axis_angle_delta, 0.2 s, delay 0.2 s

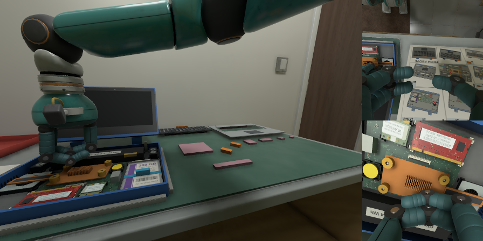R 464 125 25, 0 -1 -100, -34 94 -1, 0, tips 0 25 97, 12 -14 112, -12 -12 111. L 370 342 251, 0 1 -100, 1 100 1, 24, tips 0 22 129, 12 -20 131, -12 -20 130. Base. Camera 188 -23 164, 95 -25 -18, -25 -97 0

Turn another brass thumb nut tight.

right position: 0.6 0.9 -0.4; rotation: 0.02 0.00 1.00 9.8; gripper: 0.0; thumb: 0.0 0.1 0.3; index: 0.0 -0.7 -1.4; middle: 0.0 -0.8 -1.4
left position: 0.0 0.0 0.0; gripper: 2.4; thumb: 0.0 0.1 0.0; index: 0.0 0.0 0.0; middle: 0.0 0.0 0.0
base: 0.0 0.0 0.0
